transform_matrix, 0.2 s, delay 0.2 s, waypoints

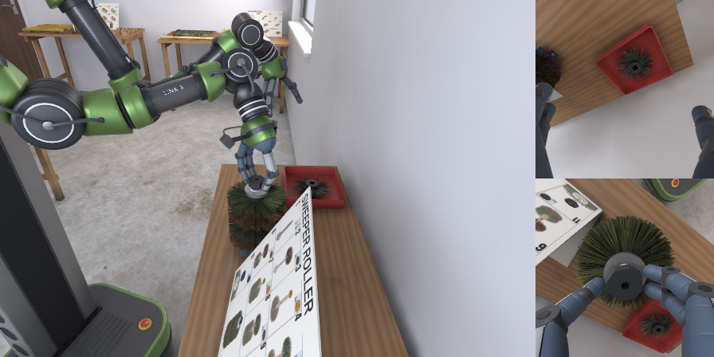R 592 169 210, -1 0 -100, -85 53 1, 43, tips 0 -30 145, 12 29 147, -12 30 147. L 560 480 273, 35 -13 -93, 34 94 0, 126, tips 0 84 140, 12 -83 141, -12 -83 141. Base. Camera 802 -397 601, -26 80 -54, 94 33 3
right matrix: -0.533 -0.846 -0.009 0.592 -0.846 0.533 0.003 0.169 0.002 0.009 -1.000 0.210; gripper: 0.043; thumb: 0.000 -0.030 0.145; index: 0.012 0.029 0.147; middle: -0.012 0.030 0.147
left matrix: -0.872 0.340 0.352 0.560 0.315 0.941 -0.128 0.480 -0.375 -0.001 -0.927 0.273; gripper: 0.126; thumb: 0.000 0.084 0.140; index: 0.012 -0.083 0.141; middle: -0.012 -0.083 0.141
base: 0.000 0.000 0.000

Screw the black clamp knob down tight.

right matrix: 0.370 -0.929 -0.001 0.593 -0.929 -0.370 -0.003 0.168 0.003 0.002 -1.000 0.210; gripper: 0.040; thumb: 0.000 -0.027 0.145; index: 0.012 0.026 0.147; middle: -0.012 0.025 0.147
left matrix: -0.872 0.339 0.352 0.560 0.314 0.941 -0.128 0.480 -0.375 -0.001 -0.927 0.273
base: 0.000 0.000 -0.001
